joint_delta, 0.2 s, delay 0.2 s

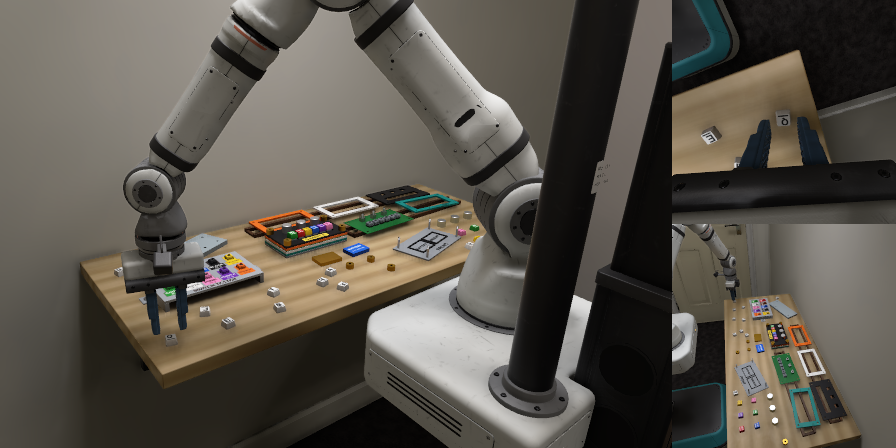R joints -51 37 108 -1 35 67, 381 400 37, 1 0 -100, 27 96 0, 28. Torso joints 433. Camera -328 664 498, 71 -59 -37, -63 -78 3

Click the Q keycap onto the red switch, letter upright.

R501517501501481498500
